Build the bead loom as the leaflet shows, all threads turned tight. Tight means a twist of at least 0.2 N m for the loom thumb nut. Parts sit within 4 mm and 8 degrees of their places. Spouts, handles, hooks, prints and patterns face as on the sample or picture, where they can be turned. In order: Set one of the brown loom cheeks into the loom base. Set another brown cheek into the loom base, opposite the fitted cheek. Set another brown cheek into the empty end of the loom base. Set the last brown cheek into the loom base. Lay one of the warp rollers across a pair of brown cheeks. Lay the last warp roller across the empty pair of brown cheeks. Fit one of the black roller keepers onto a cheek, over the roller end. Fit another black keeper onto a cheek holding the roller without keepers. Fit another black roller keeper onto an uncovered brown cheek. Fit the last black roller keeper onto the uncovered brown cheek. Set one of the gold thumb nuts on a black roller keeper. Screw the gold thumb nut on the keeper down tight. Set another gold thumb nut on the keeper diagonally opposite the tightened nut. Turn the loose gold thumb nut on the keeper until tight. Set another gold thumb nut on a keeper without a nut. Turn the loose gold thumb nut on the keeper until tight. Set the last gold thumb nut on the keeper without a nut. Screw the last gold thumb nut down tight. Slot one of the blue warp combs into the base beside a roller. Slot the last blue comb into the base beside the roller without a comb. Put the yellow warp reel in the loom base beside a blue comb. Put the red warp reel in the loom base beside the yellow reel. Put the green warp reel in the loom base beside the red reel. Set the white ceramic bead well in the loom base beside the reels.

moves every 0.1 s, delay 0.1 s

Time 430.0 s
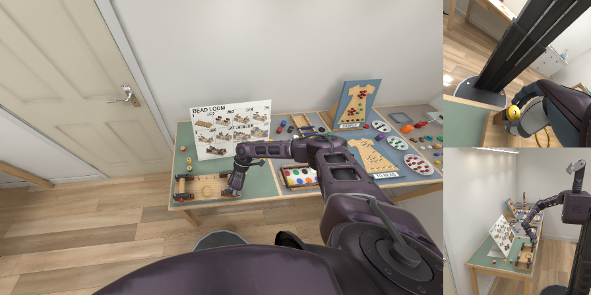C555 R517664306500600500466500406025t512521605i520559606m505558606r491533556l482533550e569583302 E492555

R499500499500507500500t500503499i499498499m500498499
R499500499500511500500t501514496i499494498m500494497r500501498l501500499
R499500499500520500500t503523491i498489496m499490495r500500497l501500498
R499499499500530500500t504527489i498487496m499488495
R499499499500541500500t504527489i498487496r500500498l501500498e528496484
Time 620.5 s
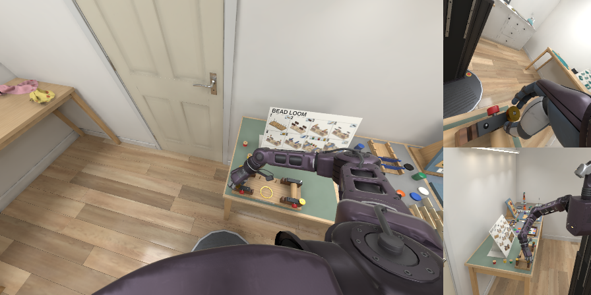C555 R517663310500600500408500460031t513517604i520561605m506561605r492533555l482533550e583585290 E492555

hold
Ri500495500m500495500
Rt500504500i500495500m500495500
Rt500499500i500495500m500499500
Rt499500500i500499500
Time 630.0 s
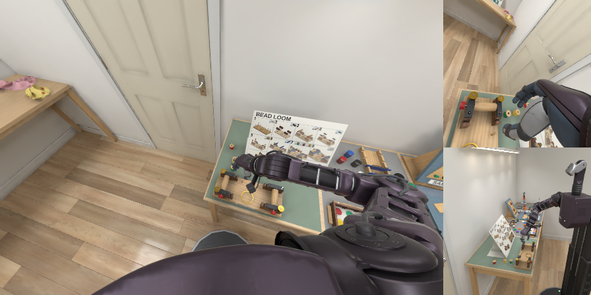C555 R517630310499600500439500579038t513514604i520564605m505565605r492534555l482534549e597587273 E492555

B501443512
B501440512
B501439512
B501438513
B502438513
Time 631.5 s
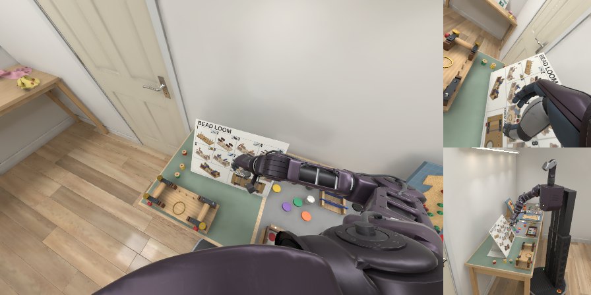C555 R516630310499600500439500579038t513514604i520564605m505565605r492534555l482534549e595587273 E492555

B500481504
B500487503
B500493502
hold
hold
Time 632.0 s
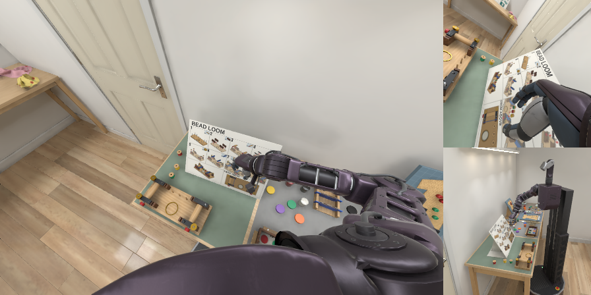C555 R516630310499600500439500579038t513514604i520564605m505565605r492534555l482534549e595587273 E492555

hold
hold
hold
hold
hold
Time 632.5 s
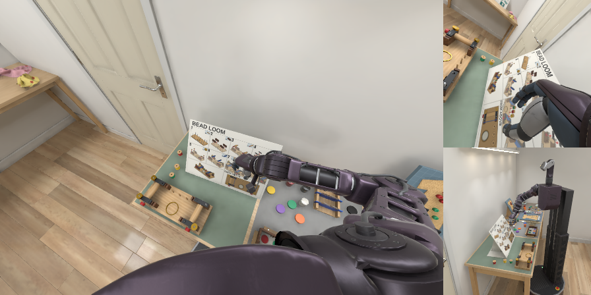C555 R517630310499600500439500579038t513514604i520564605m505565605r492534555l482534549e596587273 E492555

hold
R499502500
R499509500e501508499
R499518500e501517499
R499525500e500523499
R499526500e501523499
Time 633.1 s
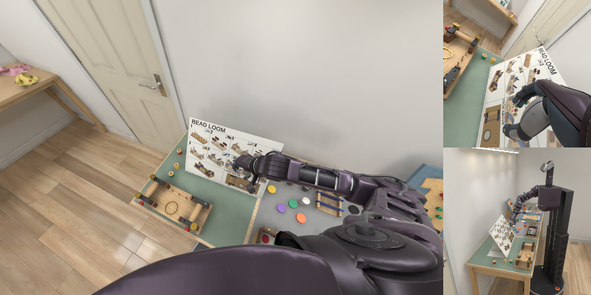C555 R517631310499600500439500579038t513514604i520564605m505565605r492534555l482534549e596587272 E492555

R499525499e501523499
R499524499e501523499
R499522500e501522499
R499519500e501521500
R499513500e501518502
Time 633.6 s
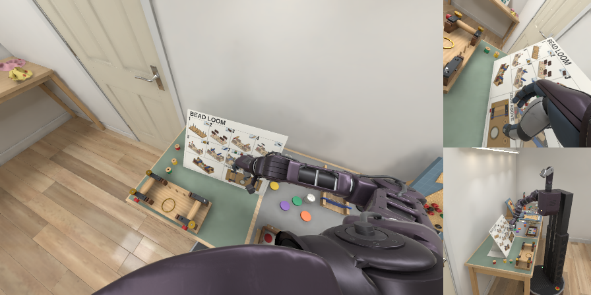C555 R517632310499600500439500579038t513514604i520564605m505565605r492534555l482534549e596588272 E492555

hold
R499501500
hold
hold
hold
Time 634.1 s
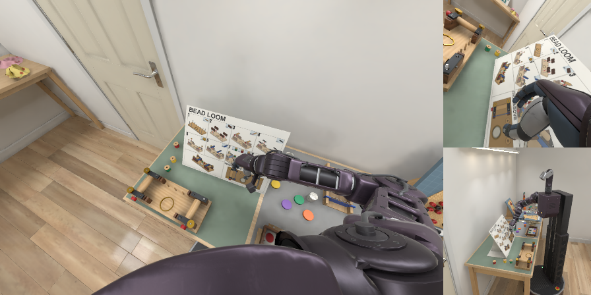C555 R517630310499600500439500579038t513514604i520564605m505565605r492534555l482534549e596587273 E492555

R505500498500498500500
R513499497500495500500
R526498495500490500500
R537498493500486500500
R547497490500483500500
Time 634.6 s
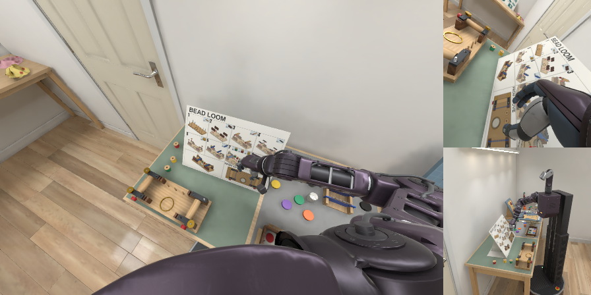C555 R526630308499600500429500571038t513514604i520564605m505565605r492534555l482534549e605576267 E492555

R552497489500481500500
R551496490500481500500
R549496492500482500500
R547497492500483499500
R546497492500483499500
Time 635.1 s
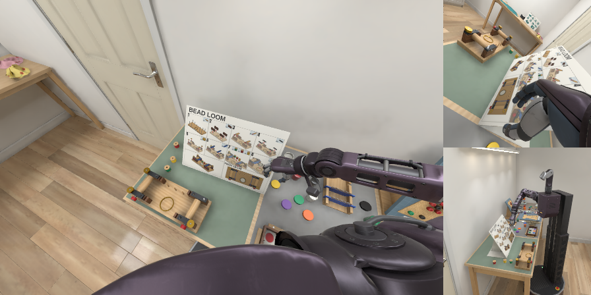C555 R552628304500600500411500546038t513514604i520564605m505565605r492534555l482534549e613550255 E492555

R546497492500483500500
R547497493500482500500
R544498497500484501500
R535501507500489501500
R522506521501497500500
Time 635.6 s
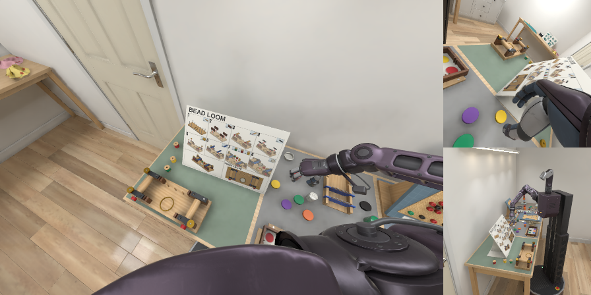C555 R575627302500600500402500521038t513514604i520564605m505565605r492534555l482534549e613543251 E492555

R508512536500506499500
R497515546500513499500
R491517552500516500500
R489517553500518500500
R489517554500518499500
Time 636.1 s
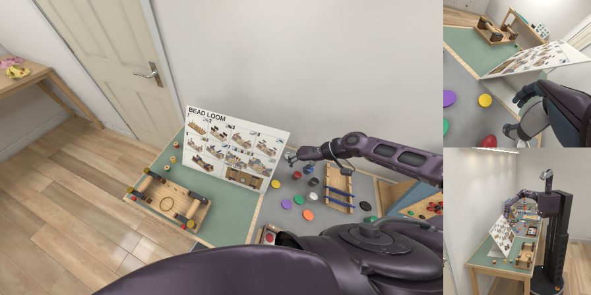C555 R575635324499600499408500540038t513514604i520564605m505565605r492534555l482534549e611559261 E492555

R488517554501518499500
R488518554501518499500e479530534
R488518554501518500500e476526535
R489518552501517499500
R490519546501516499500
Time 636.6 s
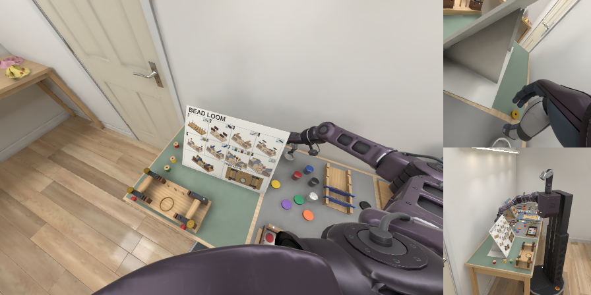C555 R570644350500600499424500565038t513514604i520564605m505565605r492534555l482534549e600574277 E492555

R492520536501513499500
R494519524501509499500
R496515513
R498510504
R499505500
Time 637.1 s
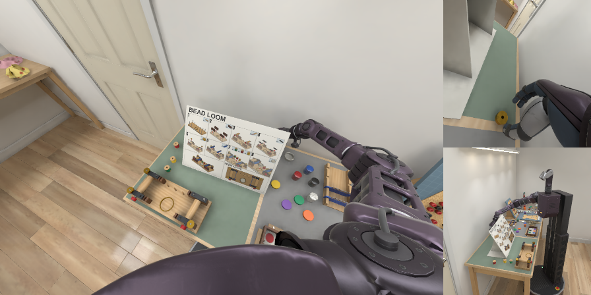C555 R568652362500600499434501575038t513514604i520564605m505565605r492534555l482534549e590581286 E492555

R499501499
hold
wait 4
R499498499
hold
hold
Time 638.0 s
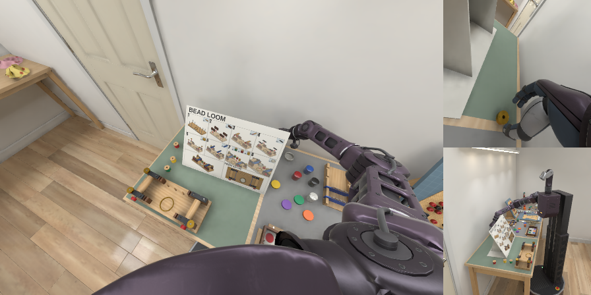C555 R568652362501600500434501575038t513514604i520564605m505565605r492534555l482534549e590581286 E492555

hold
R499502499
R499506499500501501500
R499512499
R498517499
R498518499
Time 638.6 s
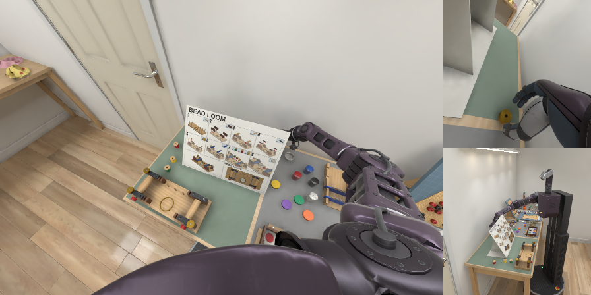C555 R568657362500600500434500575038t513514604i520564605m505565605r492534555l482534549e588584286 E492555

R499515499501500500500
R499510499
R499505499
hold
hold
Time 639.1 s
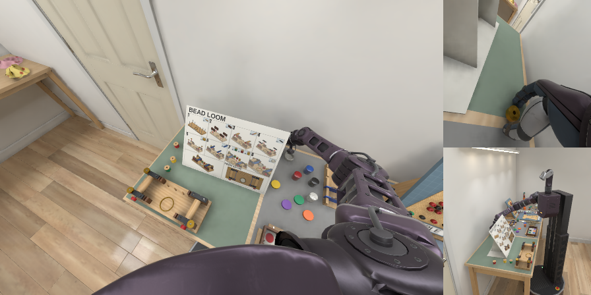C555 R568662362499600500434499575038t513514604i520564605m505565605r492534555l482534549e585587287 E492555

hold
Rt500504500i500495500m500495500l501499501
hold
Rt500504500i500495500m500495500
Rt500504500i500496500m500495500
Ri500496500m500495500
Rt500503500i500496500m500495500
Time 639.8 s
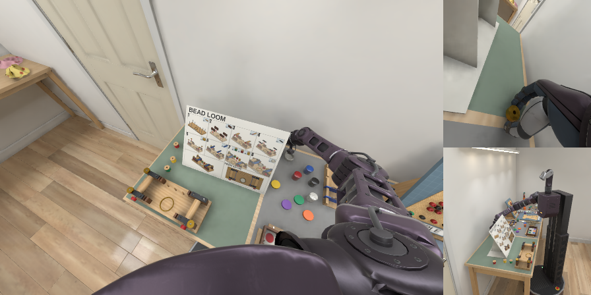C555 R568662362499600500434499575026t513519604i520558605m505558605r492534555l482533550e585587287 E492555

Rt500503500i500495500m500495500
Rt500503500i500495500m500495500
Rt500499500i500499500m500499500
Rt500505499i500499499m500499499l500500499
Rt501510498i499498499m500497498r500500498l500500498
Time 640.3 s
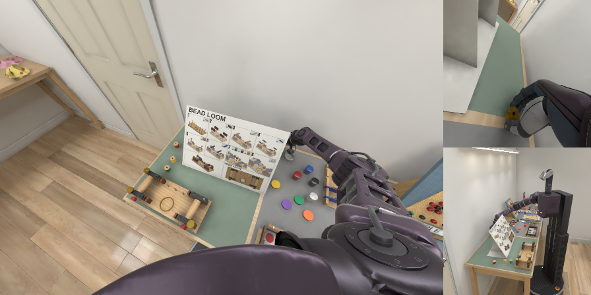C555 R568662362499600500434499575022t513519604i520554606m505553606r492534555l482533550e585587287 E492555

Rt501513497i499496499m500495498
Ri499495499r500500497l501500498
Ri499493499m500494498l501500498
Ri499493498r500500498
Rr500500498l500500498
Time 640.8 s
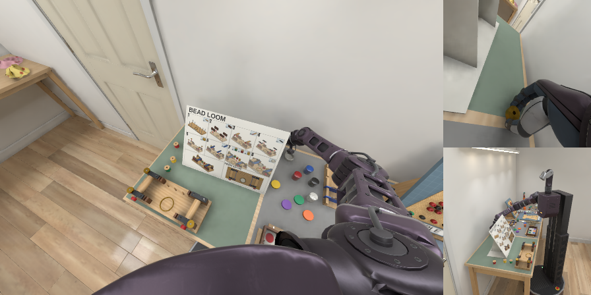C555 R568662362499600500434499575019t513522604i519554606m506553605r492534552l483533547e585587287 E492555

Rr500500498l500500498
hold
R499496499t501512498r500500498l500501498
R499491499
R499484498
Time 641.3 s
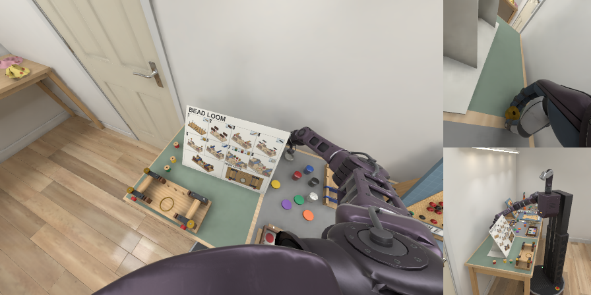C555 R568661361499600500434499575019t513521604i519553605m506553605r492533549l482534544e586586286 E492555

R500478496500499500500t501512497i500495499r500501498l500501499
R502475489500496500500
R503475480500493500500e523480485
R506479468500490499500e527478478
R508482458500487499500i499494498r499501499
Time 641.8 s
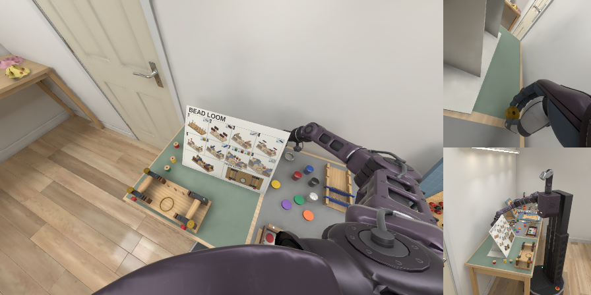C555 R570650354500600501428500570019t513522604i520554606m506553605r492534548l482535543e596578280 E492555

R508485450499485500500
R506487448499485500500
R504491447499485500500
R502494446500485500500
R500495444500485501500
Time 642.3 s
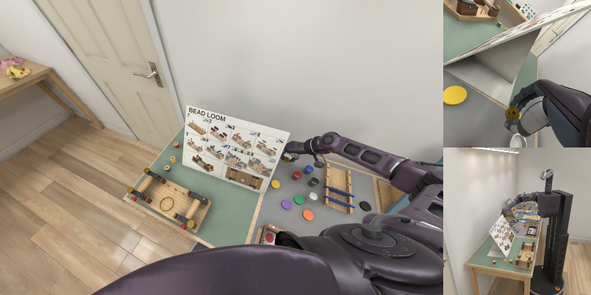C555 R573644329501600501413501549019t513522604i520553605m506553605r491535547l482535543e608567265 E492555

R499496444499486501500
R495497447499486500500
R488497451499487500500
R477497460499488500500
R466497468500489500500
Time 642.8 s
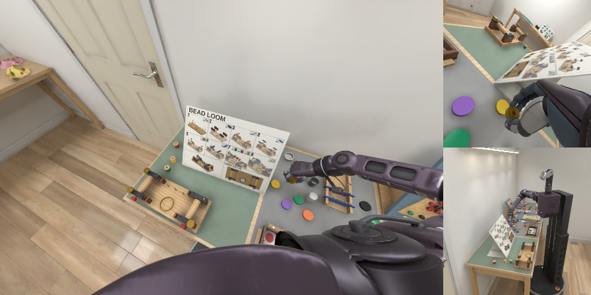C555 R569643304501600500404501528019t513522604i520553605m506553605r491535547l482535543e612554256 E492555

R456497475500490500500
R449496479500491501500
R446496484499491501500
R446496489499491500500
R446496496500491500500
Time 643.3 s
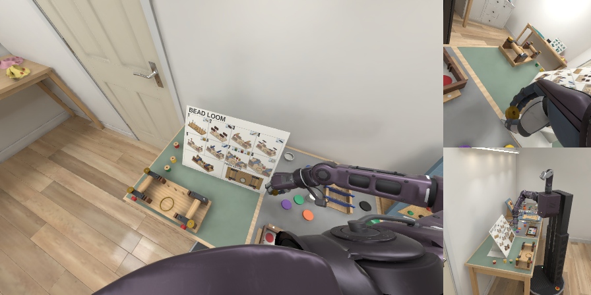C555 R545641294500600500401500512019t513522604i520553605m506553605r491535547l482535543e611562259 E492555

R445496503500491500500e484538524
R445496508500491500500e478540529
R444496510500490500500e472540533
R444496510500490501500
R445496510500490501500
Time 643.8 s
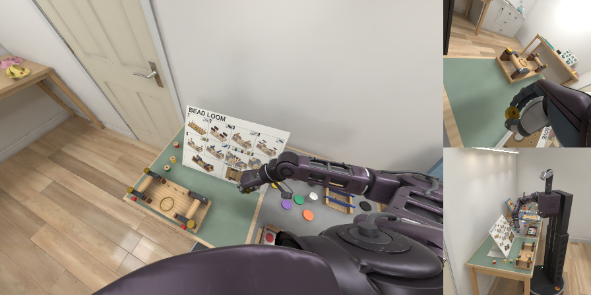C555 R518639297500600500400500495019t513522604i520554605m506553605r491535547l482535543e599582273 E492555

R445496511500490500500
R445496511500490500500
R445496511500491500500
R446496510500491500500
R449496509501491501500
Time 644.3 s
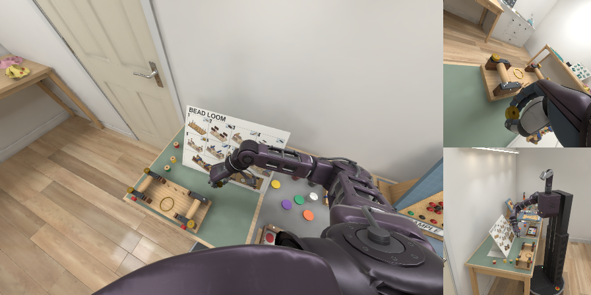C555 R491637303500600499402500479019t513522604i520554605m506553605r491535547l482535543e575594290 E492555

R455497508501492501500
R467497506500494500500
R478498504500496500500
R489499501
hold
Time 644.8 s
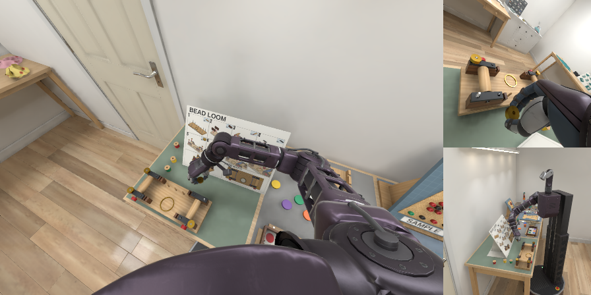C555 R476636306500600499405500469019t513522604i520554605m506553605r491535547l482535543e561596297 E492555

hold
hold
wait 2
R499500499t502512497r500501500
hold
hold
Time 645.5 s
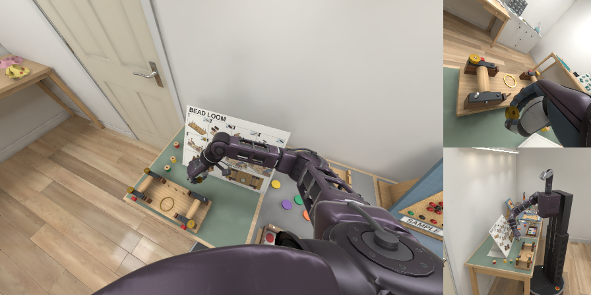C555 R476636306500600500405499469019t513522604i521554605m506553605r491536547l482535543e560596297 E492555

R499498499
R499492499e500490501
R499484500e500482500
R499480500e500479500
R499483499e500483499
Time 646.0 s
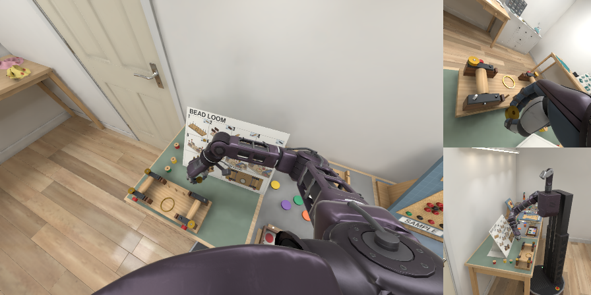C555 R476637306500600500405499469019t514522604i521554605m506553605r491536547l482535543e560595297 E492555

Re500490500
hold
hold
hold
R499499499
